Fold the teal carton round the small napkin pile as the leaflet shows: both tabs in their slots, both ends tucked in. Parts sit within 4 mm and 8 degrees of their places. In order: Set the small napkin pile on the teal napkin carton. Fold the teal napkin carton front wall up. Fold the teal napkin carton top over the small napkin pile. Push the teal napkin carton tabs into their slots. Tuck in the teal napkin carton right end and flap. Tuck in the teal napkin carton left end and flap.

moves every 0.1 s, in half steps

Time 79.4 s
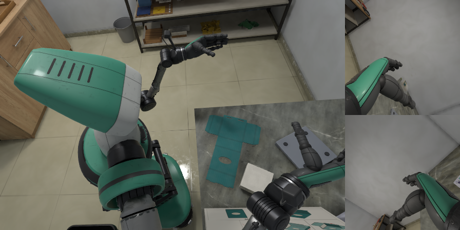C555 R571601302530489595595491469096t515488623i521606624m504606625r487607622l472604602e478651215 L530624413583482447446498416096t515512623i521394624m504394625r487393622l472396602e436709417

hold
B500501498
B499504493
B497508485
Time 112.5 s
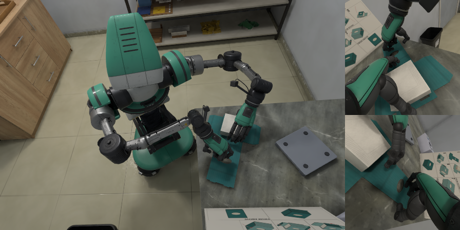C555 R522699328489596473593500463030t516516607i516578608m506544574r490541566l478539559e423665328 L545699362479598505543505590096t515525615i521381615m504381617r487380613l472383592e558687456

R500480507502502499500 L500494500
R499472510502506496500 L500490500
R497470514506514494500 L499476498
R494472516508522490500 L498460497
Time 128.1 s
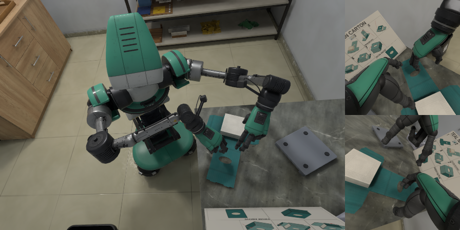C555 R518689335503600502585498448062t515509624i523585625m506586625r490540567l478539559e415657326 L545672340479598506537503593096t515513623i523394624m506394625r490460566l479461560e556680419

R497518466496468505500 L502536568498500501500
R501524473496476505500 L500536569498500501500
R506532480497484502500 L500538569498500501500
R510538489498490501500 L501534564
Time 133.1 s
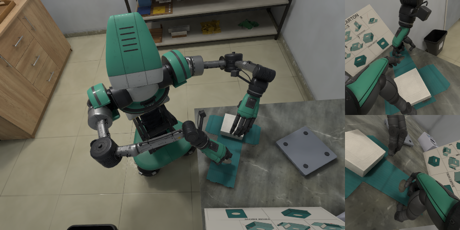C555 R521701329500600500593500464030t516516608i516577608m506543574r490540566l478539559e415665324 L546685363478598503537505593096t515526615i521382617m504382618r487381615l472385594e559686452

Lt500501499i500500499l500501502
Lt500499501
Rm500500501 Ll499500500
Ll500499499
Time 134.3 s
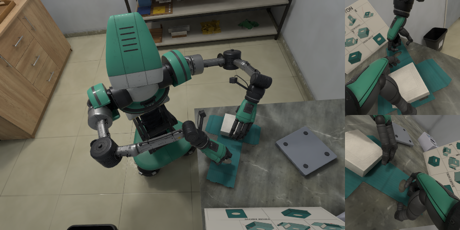C555 R521701329500600500593500464028t516518607i516576608m506543575r490540566l478539559e415665324 L545696363478598503536505593096t515525616i521382616m504382618r487381615l472386595e558686458

L500528500
L499518503
L498508501
hold
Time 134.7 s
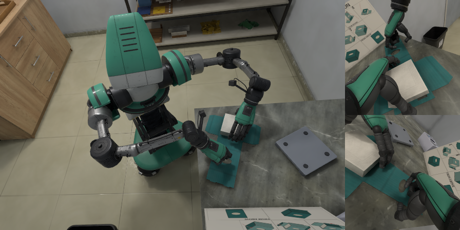C555 R521701329500600500593500464028t516518607i516576608m506543575r490540566l478539559e415665324 L545699363478598503536505593096t515525616i521382616m504382618r487381615l472386595e558686460

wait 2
Lt500494503i500504503m500506504r500506504l499505504
Lt500488507i500510507m500511507r500512507l500510507
Lt500488506i500511507m500512506r500513506l500511507
Li500513506m500513504r500513503l500510506
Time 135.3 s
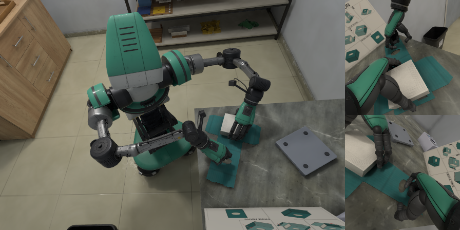C555 R521701329500600500593500464028t516518607i516576608m506543575r490540566l478539559e415665324 L545699363478598503536505593096t515516622i521390622m504391624r487392621l473397603e558686460

Lt500498501i500514503m500512501r500511501l499499500
Li500501500m500512500r500512500
L501502502i500497499m500511500r500512500
Lt499492503i500503501m500499500r500501500l500501500
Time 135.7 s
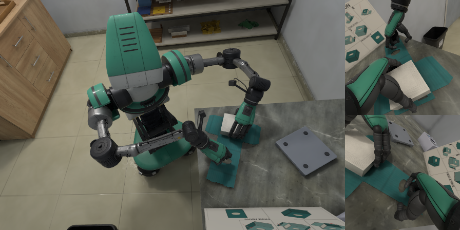C555 R521701329500600500593500464028t516518607i516576608m506543575r490540566l478539559e415665324 L545699363479598503537505593096t516518621i521396624m504402625r487403621l472397603e558686460

Lt499488503i500507502r500501500
Lt498489504i500507502m500498500l500501501
Li500504501r501501500l499502501
Lr501502501l499501501
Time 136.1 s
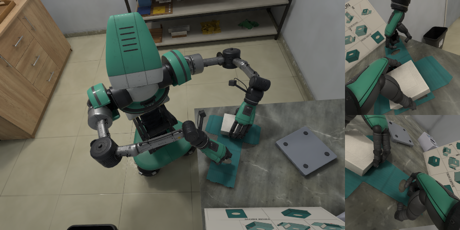C555 R521701329500600500593500464028t516518607i516576608m506543575r490540566l478539559e415665324 L545699364478598503536505593096t516515622i521398625m504401625r487403621l472400605e558686460

Ll500499499
Lr500501500
Ll500501501
L500498500
L500494500
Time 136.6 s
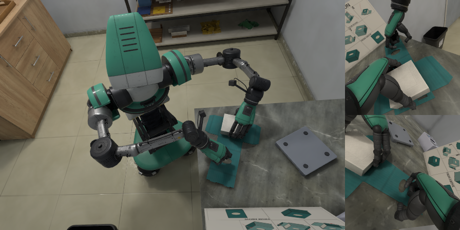C555 R521701329500600500593500464028t516518607i516576608m506543575r490540566l478539559e415665324 L545699364479598503536505593096t516514623i521399625m504401625r487403621l472400605e558686460

L501492497498504501500r500502501l500499500
L498492494500506500500
L498498494500506500500
L499504496500504500500t500496501i500504501r500501500l500501500
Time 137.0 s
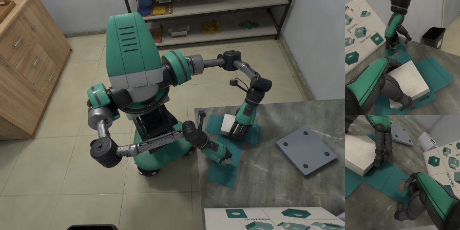C555 R521701329500600500593500464028t516518607i516576608m506543575r490540566l478539559e415665324 L545698362479598504540505592096t515512623i521399625m504401625r487403622l472400605e558688457

L499506498
L500506500500502500500i500503501l499501501
L500506500t499495501l499501501
Ll499500500
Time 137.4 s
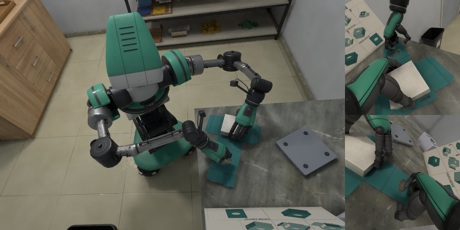C555 R521700329500600500593500464028t516518607i516576608m506543575r490540566l478539559e415665324 L545699362479598504541505591096t516513623i521400626m504401625r487403622l472402605e558688456

hold
hold
R499508498 Lr501501500
R499518498
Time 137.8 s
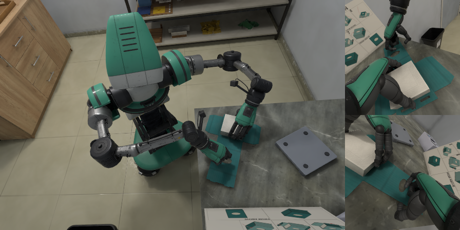C555 R521702329500600500593500464028t516518607i516576608m506543575r490540566l478539559e415665324 L545699362478598503541506591096t516513622i521400626m504401625r488403622l472402606e558688457

R499524498
R500524500500502500500
R500518500e499502498
R502514499e497500499 Le501494504
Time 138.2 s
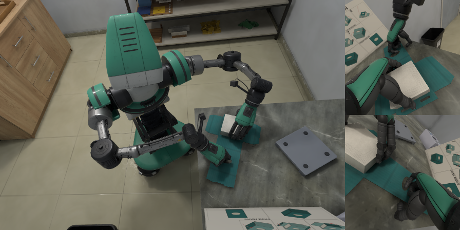C555 R521706329500600500593500463028t516518607i516576608m506543575r490540566l478539559e414667324 L545699362478598503541506591096t516513622i521400626m504401625r488403622l472402606e558688457

R501512497
R500508500
hold
hold
Rt501505500i500495501 Li500502500r499502500
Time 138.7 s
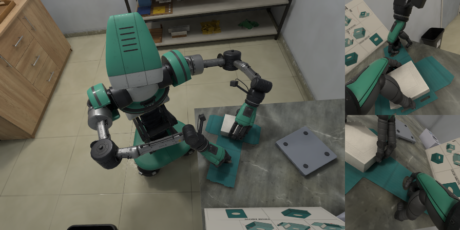C555 R521707328500600500593500463027t516518606i516576607m506543575r490540566l478539559e414667323 L545699362479598503541506591096t516513622i521400626m504401625r488403622l472402606e558687457

Rt502511500i501489501
R500504500t502511500i502489501
Rt500501500i500499500m500500499 Lt500495502r500502501
Rt500499499i500500499m500500498r500500499l500500499
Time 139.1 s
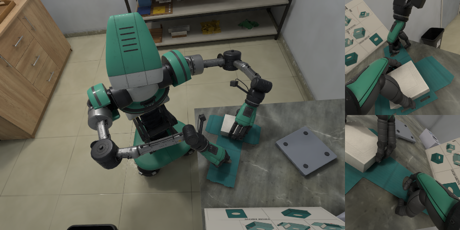C555 R521707328500600500593500463014t517527607i518567607m506543575r490540566l478539559e414667323 L545699362479598503541506591096t516513623i521401625m504401625r487403622l472402606e558687457

R498502501t500501498i500497498m500500497r500500497l501500497
Rt500503499m500500497 Lt499494502r500501500
Rt500505499i501494499m500500497r500500497l501501497
R500502500t501505499i501494499m500500497r500500497
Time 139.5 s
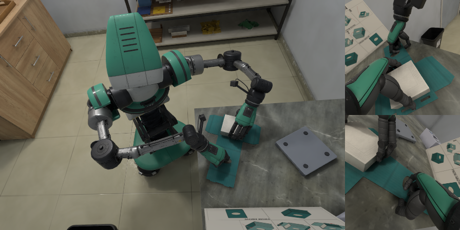C555 R521708328500600500593500463013t517528605i517567606m506543571r490540563l479540556e414668323 L545699362479598504541505591096t516514622i521400625m504401625r487403622l472402606e558687457

Rm500500497l500500498
Rt500502500i500497500m500500497r500500497l500500498
Rm500500497r500501498l500501498
Rm500501499l500501500
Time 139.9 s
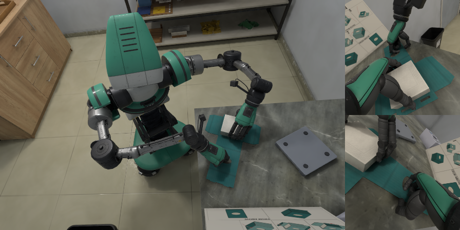C555 R521707328500600500593500463012t517528606i517566607m506544567r490540560l479540554e414668324 L545699362479598504541505591096t516514623i521400625m504401625r487403622l472402605e558687457

R500498500498500501500t500502499
R500496500495500503500 Lt500495501i500502501
R501492502491500504500
R501486502486500504500
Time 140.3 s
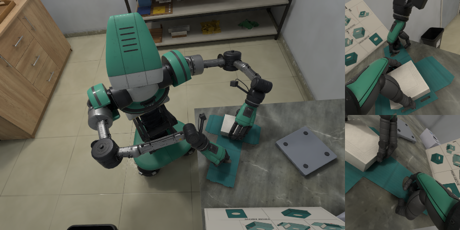C555 R521707328498600496593500463013t517528606i517566607m506544567r490541559l479541554e415666324 L545699362479598504541505591096t516512623i521399625m504401625r487403622l472402605e558687457

R499482503483500506500t501503499i501495499m500499501r500501501 Lt499496501
R501482504483500506500
R502482503483500506500
R503482505481500508500
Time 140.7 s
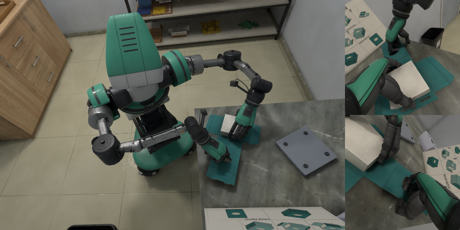C555 R521704328494599485593500463012t517527606i518566608m506544568r490542560l479541554e418662326 L545699362479598504541506591096t516513622i521400625m504401625r487403622l472402606e558687457

R503480505481500508500
R502482506484500508500
R502484506486500507500
R502488503489500505500t500505498m500501499
